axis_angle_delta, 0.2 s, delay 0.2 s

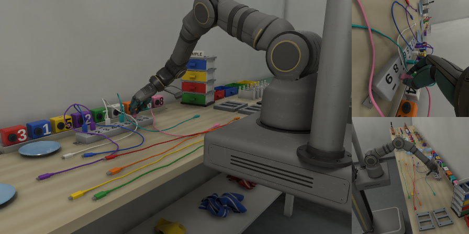R 623 -34 49, 56 2 -83, 6 100 6, 3, tips 12 29 104, 13 51 105, 6 37 53. Base. Camera -182 704 326, 62 -74 -26, -77 -64 0

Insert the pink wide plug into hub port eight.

position: -0.6 0.0 -0.7; rotation: 0.85 0.04 -0.52 1.6; gripper: 0.0; thumb: 0.6 2.2 -0.9; index: 0.4 -2.3 -1.0; middle: 0.0 0.0 0.0
base: 0.0 0.0 0.0
